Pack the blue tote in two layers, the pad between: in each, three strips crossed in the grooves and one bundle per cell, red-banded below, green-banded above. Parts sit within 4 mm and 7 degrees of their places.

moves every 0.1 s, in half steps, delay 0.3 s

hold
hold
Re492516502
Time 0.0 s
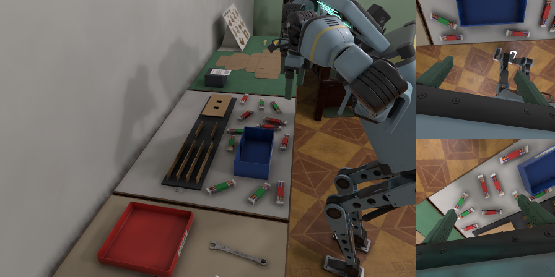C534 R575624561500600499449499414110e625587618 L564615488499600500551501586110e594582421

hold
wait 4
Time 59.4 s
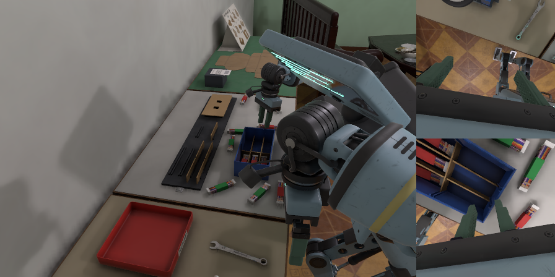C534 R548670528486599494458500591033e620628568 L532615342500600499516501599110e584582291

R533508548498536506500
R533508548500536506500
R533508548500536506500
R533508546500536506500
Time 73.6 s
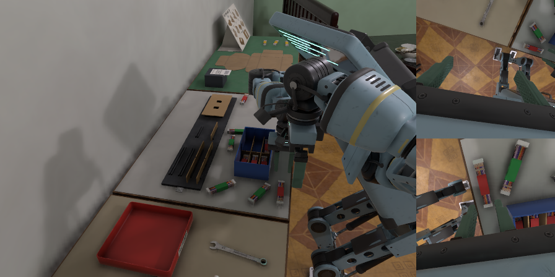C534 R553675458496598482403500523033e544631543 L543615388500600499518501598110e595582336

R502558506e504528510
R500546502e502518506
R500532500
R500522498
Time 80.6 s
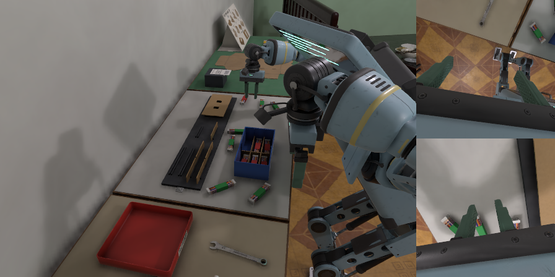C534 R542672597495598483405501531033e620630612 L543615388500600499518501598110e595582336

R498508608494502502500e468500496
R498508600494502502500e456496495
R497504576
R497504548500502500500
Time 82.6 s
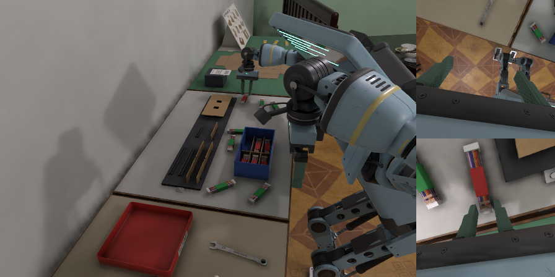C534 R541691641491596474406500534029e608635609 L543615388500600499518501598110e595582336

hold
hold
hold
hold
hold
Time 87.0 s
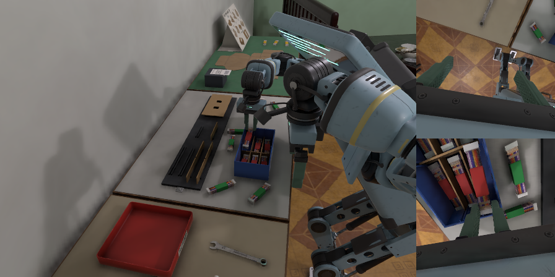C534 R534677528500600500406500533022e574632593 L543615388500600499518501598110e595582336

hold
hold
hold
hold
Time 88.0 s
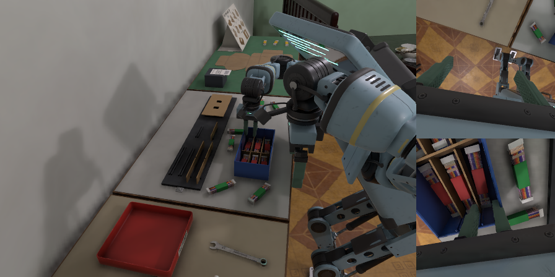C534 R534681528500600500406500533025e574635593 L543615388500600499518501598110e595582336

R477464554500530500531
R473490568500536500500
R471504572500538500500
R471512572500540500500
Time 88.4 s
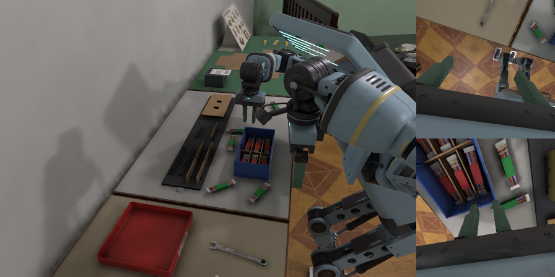C534 R532667532500600500409500541025e575628594 L543615388500600499518501598110e595582336

R471512572502540500500
R471512572502538500500e522500514
R469510570500538500500e520494512
R469510570500538502500e514500508
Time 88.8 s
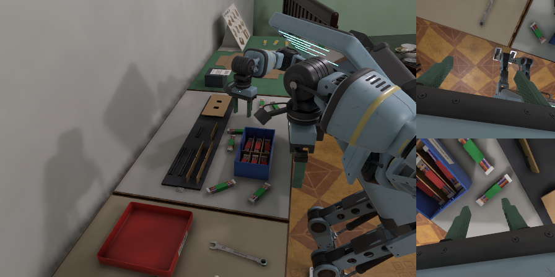C534 R526668548500600500424500565056e581628598 L543615388500600499518501598110e595582336

R471510570502538502500e510504506
R471512572502540500500
R471510572500540500500
R471510570500538500500
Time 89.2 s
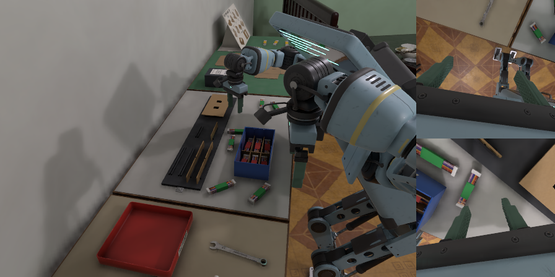C534 R520670563500600500446500584056e585628601 L543615388500600499518501598110e595582336

R471510570502538502500
R471510570502538502500
R471510570502538500500
R469510570500538500500
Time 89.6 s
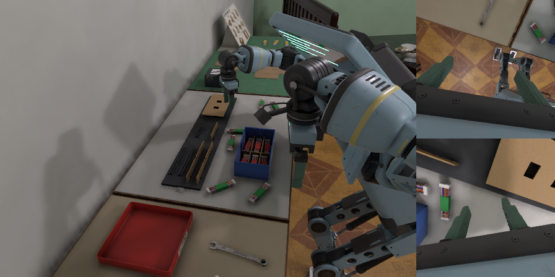C534 R513672579500600499473501596056e586629601 L543615388500600499518501598110e595582336

R469510570500538500500
R471510570502538502500
R473508564502534502500
R481506546502524500500
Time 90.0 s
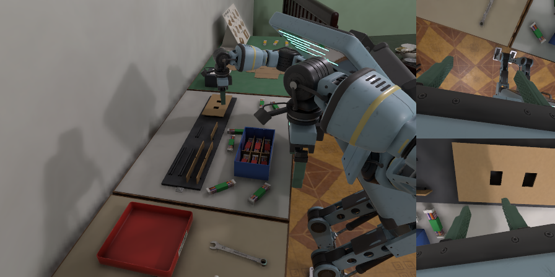C534 R507674594500600499501501600056e584630600 L543615388500600499518501598110e595582336

R488504530502516500500
R494502514
hold
hold
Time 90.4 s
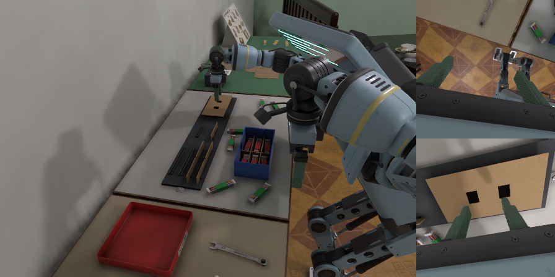C534 R502676606500600500523500597056e578630596 L543615388500600499518501598110e595582336

R500500500500502500500
hold
hold
R498514500
R498532500
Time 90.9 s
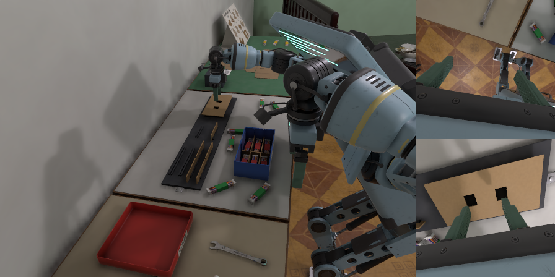C534 R502676607500600500525500597056e577630596 L543615388500600499518501598110e595582336

R500548500
R500554500
R500544500
R500528500
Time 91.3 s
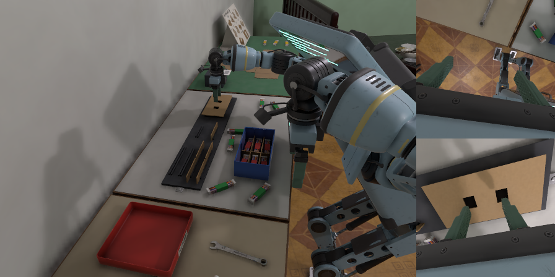C534 R501680607500600500526500597056e577631596 L543615388500600499518501598110e595582336

R500514500
hold
hold
R500498500500498500460
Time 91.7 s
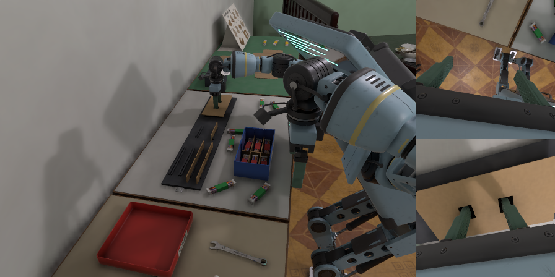C534 R501689607500600500526500597056e577635596 L543615388500600499518501598110e595582336

R500498500500498500460
R500500500500500500460
R500500500500500500490
R500500500500500500490
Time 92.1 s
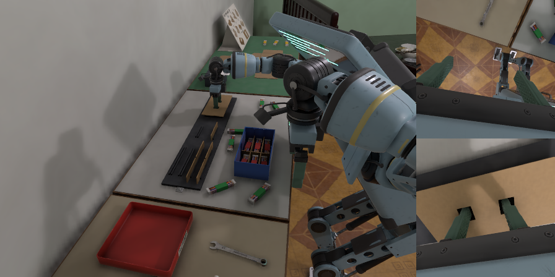C534 R501689607500600500525500597051e577635596 L543615388500600499518501598110e595582336

R500500500500500500490
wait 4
R500486500
R500466500
R502438494
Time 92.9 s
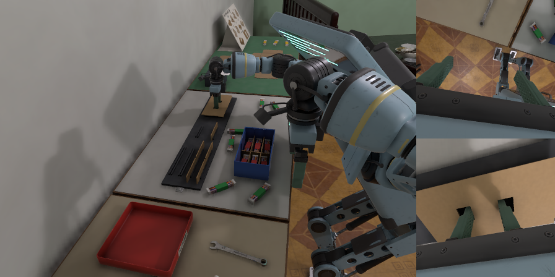C534 R501689607500600500525500597043e577635596 L543615388500600499518501598110e595582336

R506424482e508462506
R515440450
R529468418
R534492399
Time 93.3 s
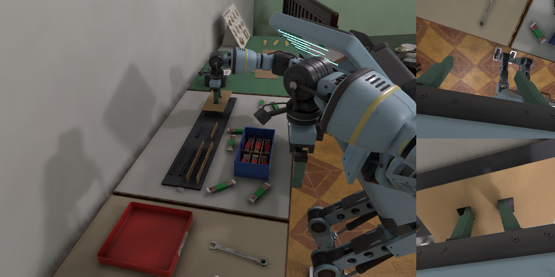C534 R502680606500600500525500597043e578632596 L543615388500600499518501598110e595582336

R534498393
R534502395498502500500
R534502395
R534502395
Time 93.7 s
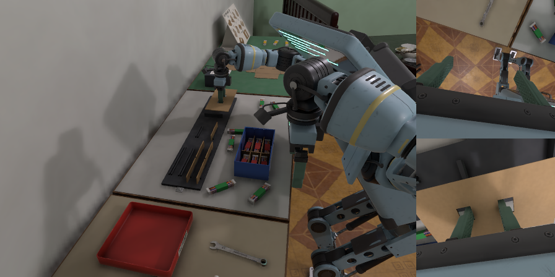C534 R508673589500600501525499597043e583629599 L543615388500600499518501598110e595582336

R534502393
R534502393e484498490
R534502393
R532500395
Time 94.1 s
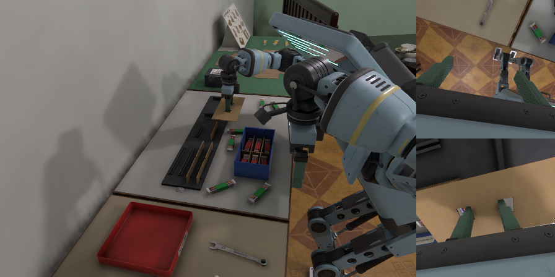C534 R515674567499600501526499597043e584630600 L543615388500600499518501598110e595582336

R534502393
R534502395
R534500397
R532500397e451496457
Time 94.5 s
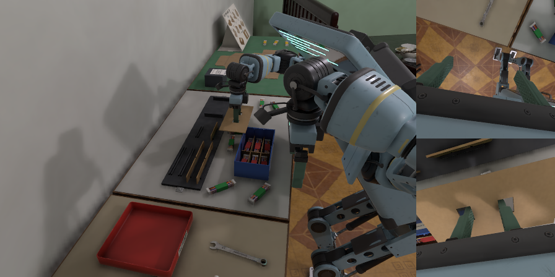C534 R522674544500600501526500597043e579630597 L543615388500600499518501598110e595582336

R532500397e449494451
R532500399e449496447
R531502410e453500447
R523500432
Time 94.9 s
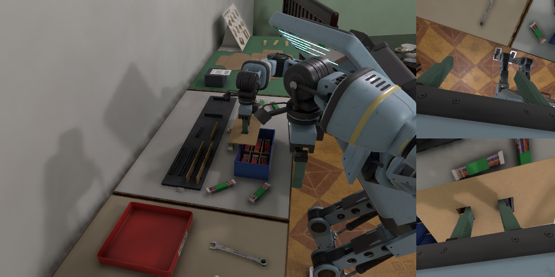C534 R530674521500600501526499597043e569631589 L543615388500600499518501598110e595582336

R513500456
R506500480
R502500494
hold
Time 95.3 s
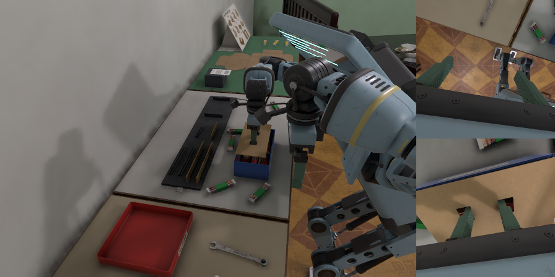C534 R535674504500600501526499597043e559630577 L543615388500600499518501598110e595582336

hold
R502512500
R502526500502498498500
R502532500
R502530500
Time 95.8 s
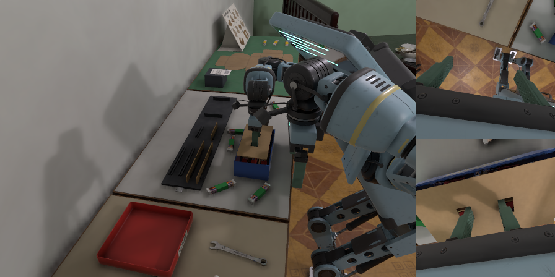C534 R536674502500600500526500597043e558630575 L543615388500600499518501598110e595582336

R500534500
R500538500
R500536500
R500526500
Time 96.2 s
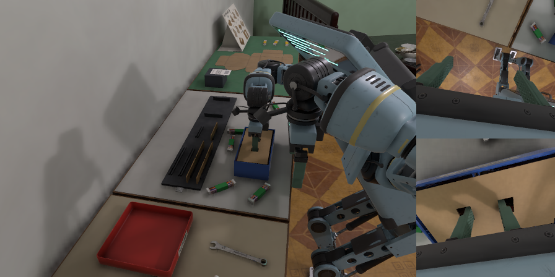C534 R536681502501600501525499597043e558633575 L543615388500600499518501598110e595582336

R500514500
R500504500
hold
hold
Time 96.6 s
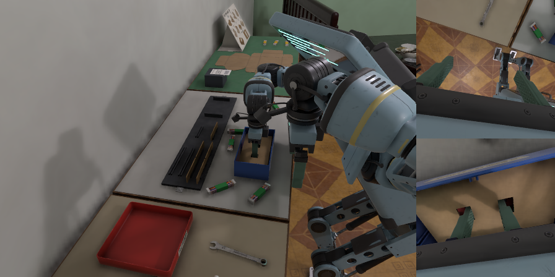C534 R536688502501600501525499597043e558637575 L543615388500600499518501598110e595582336

R500500500500500500510
R500500500500500500509
hold
hold
R500492500
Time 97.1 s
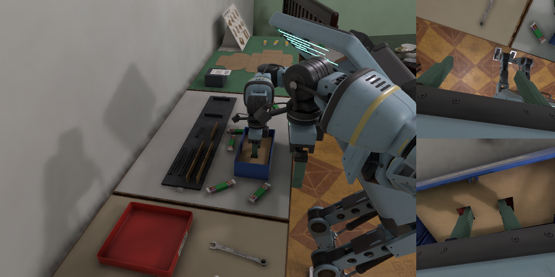C534 R536688502501600501525499597052e558638575 L543615388500600499518501598110e595582336

R500476500
R500450500
R500424500e496452500
R492414500500494500500
R482426498500484500500
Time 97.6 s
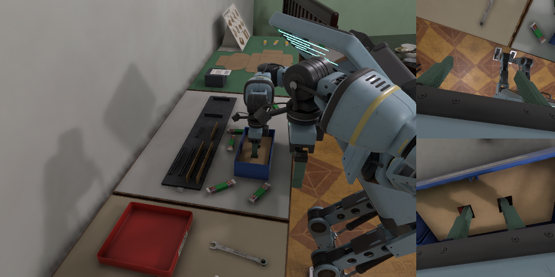C534 R536686502501600501525499597052e558637575 L543615388500600499518501598110e595582336

R470454496500474500481
R462484497500466500500
R460504497500464500500
R460512499500462500500
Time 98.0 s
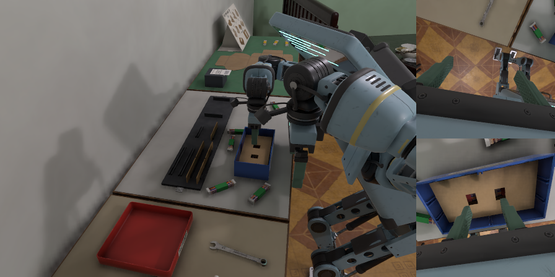C534 R535670502501600501520499598052e557627574 L543615388500600499518501598110e595582336

R458510499500460500500
R458510497500462500500
R460510497500462500500
R460510497500462500500
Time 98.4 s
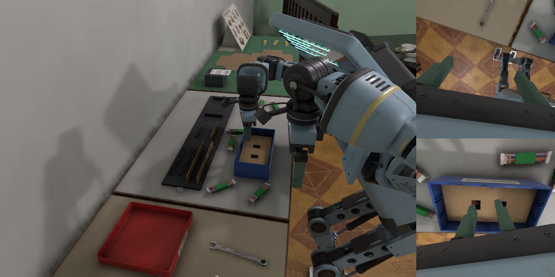C534 R526668502501600501493499600033e555627571 L543615388500600499518501598110e595582336

R458508497498462502500
R458508497498462502500
R458510499500462500500
R460510497500462500500
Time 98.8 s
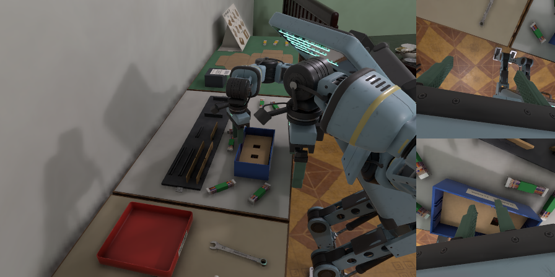C534 R517670501501600501465499594033e553628567 L543615388500600499518501598110e595582336

R460510497500462500500
R460510497500460500500
R460508497500460500500
R458508497500462500500
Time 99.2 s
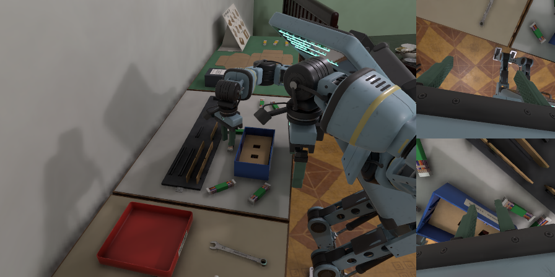C534 R509672500500600501440500580033e551629563 L543615388500600499518501598110e595582336

R458508497500462502500
R460508497498462502500
R460508499498462500500
R462510499500464500500
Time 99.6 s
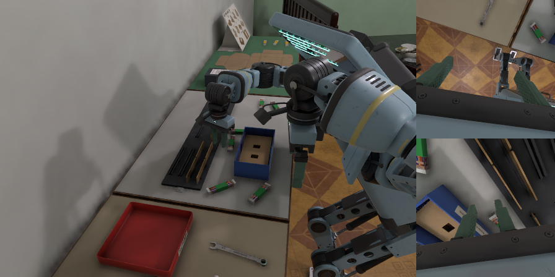C534 R500674500500600501420500560033e548630558 L543615388500600499518501598110e595582336

R468508496500470500500
R476504496500478500500
R486502498500488500500
hold
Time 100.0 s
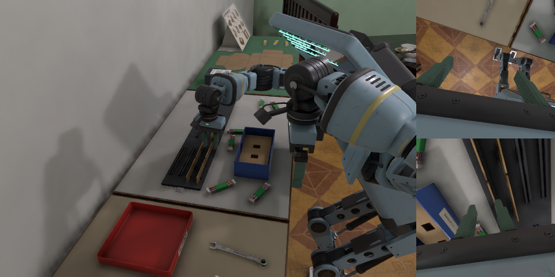C534 R491676499500600500406500535033e546630552 L543615388500600499518501598110e595582336

hold
hold
R500514500500500502483
R500528500
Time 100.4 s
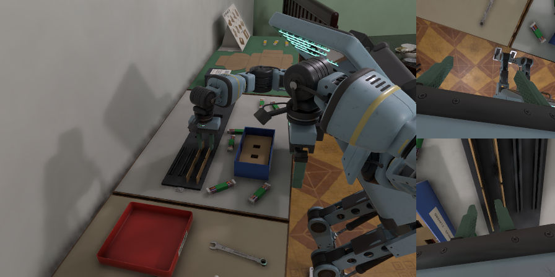C534 R488677499500600500403500525033e546630549 L543615388500600499518501598110e595582336

R502540500
R502544500
R500538500
R500526500
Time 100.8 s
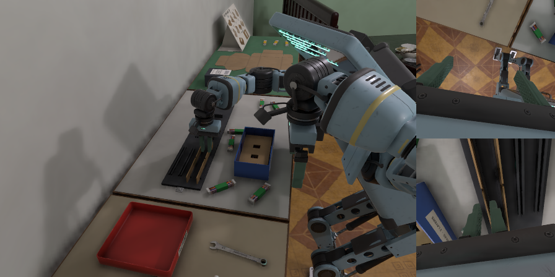C534 R488681499499600500403499525016e546631549 L543615388500600499518501598110e595582336

R500512500
hold
hold
R500498500500500500484
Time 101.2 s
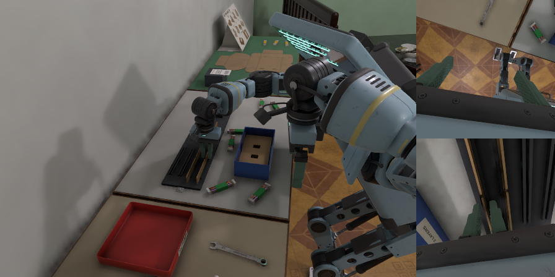C534 R488688499500600500403500525016e546635549 L543615388500600499518501598110e595582336

hold
R500500500
hold
hold
hold
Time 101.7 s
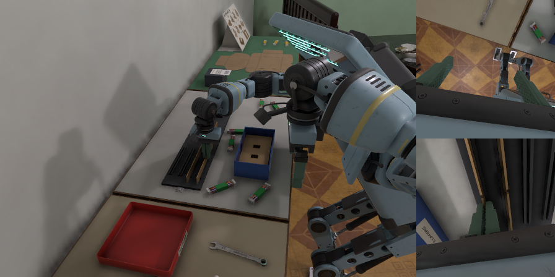C534 R488688499499600500403499525002e546635550 L543615388500600499518501598110e595582336

R500488500
R500472500
R502446500
R510430502
R538434505
R572454511500500498500
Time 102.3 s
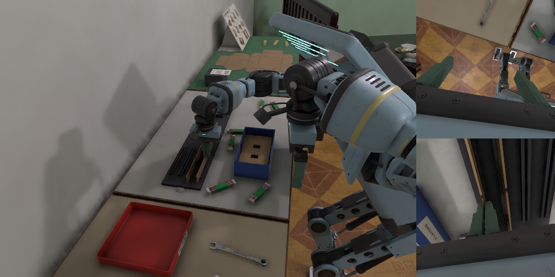C534 R488685499499600500403499525002e546634550 L543615388500600499518501598110e595582336

R592474515
R598486517
R602492516e531496564
R602492514
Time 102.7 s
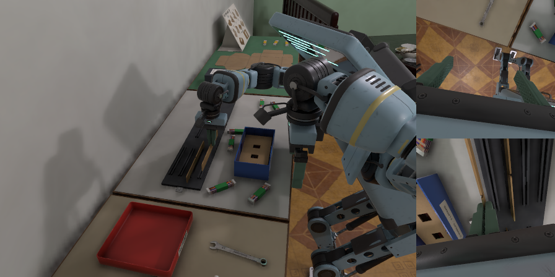C534 R496672500499600500403499525002e548628556 L543615388500600499518501598110e595582336

R604492514
R602494514
R596492515
R586494513
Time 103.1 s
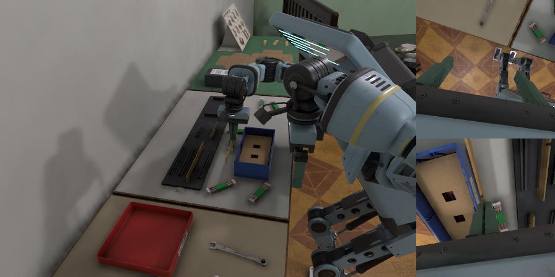C534 R517669503499600500403499525002e554627570 L543615388500600499518501598110e595582336

R566496509
R542498505
R520500502
hold
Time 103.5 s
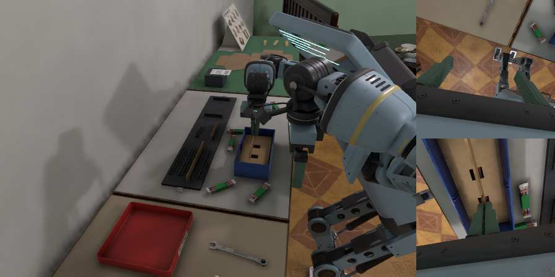C534 R537668506499600500403499525002e560628579 L543615388500600499518501598110e595582336

R500500500
hold
R500502500
R500512500
R500524500
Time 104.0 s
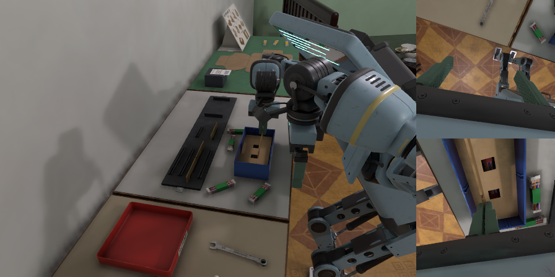C534 R543667507500600500403500525002e561628580 L543615388500600499518501598110e595582336

R498530500
R500530500
R500534498e502512504
R500536500
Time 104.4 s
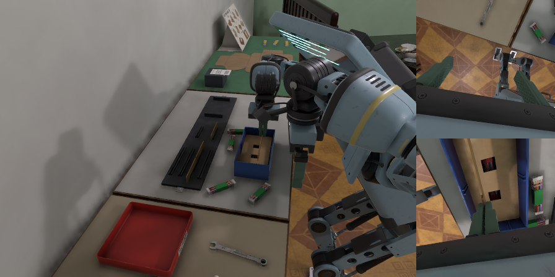C534 R543671507500600500403500525002e561629580 L543615388500600499518501598110e595582336

R500532500
R500524500
R500514500
hold
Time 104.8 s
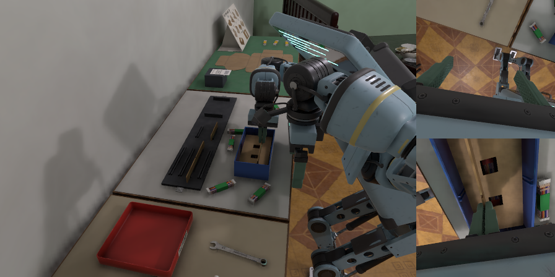C534 R543678507500600500403500525002e562632581 L543615388500600499518501598110e595582336

hold
hold
R500500500500500500514
hold
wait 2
